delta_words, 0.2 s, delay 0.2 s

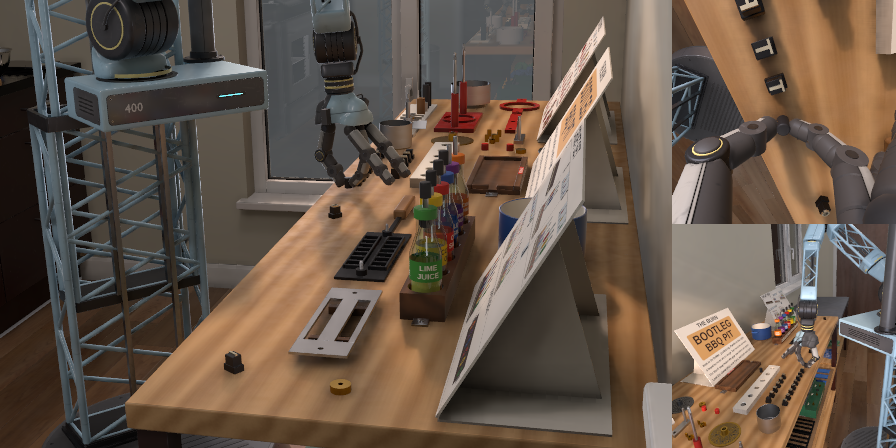R 8 514 1990, 6 100 -4, 83 -8 -56, 9, tips 0 -19 175, 30 120 161, 0 14 177, -30 118 163. Base. Camera 546, -1 30 96, 100 3 0

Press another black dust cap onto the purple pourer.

R right 43 up 57 near 62 tipaway 0 close 9t500516493i500488509m500477489r500487508
